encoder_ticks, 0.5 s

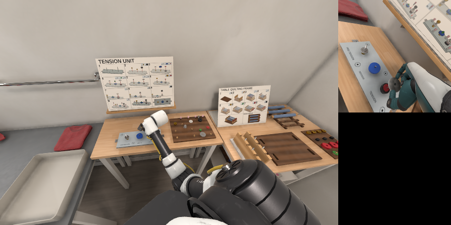R joints 17 3 102 1 -81 3, 523 -250 878, 0 0 -100, 100 -5 0, 21, tips 16 22 106, 17 71 108, 6 44 65, -10 42 57, -22 41 52. Torso joints 375. Base. Head -37 41. Camera 69 -54 1483, 59 -45 -67, -60 -80 1
2245,2082,3207,2061,1127,2082,21,16,22,106,17,71,108,6,44,65,-10,42,57,-22,41,52,375,0,0,2048,1630,2517

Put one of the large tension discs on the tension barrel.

2225,2081,3164,2060,1191,2082,6,16,24,105,17,66,106,6,44,65,-10,42,57,-21,41,53,375,0,0,2048,1630,2517
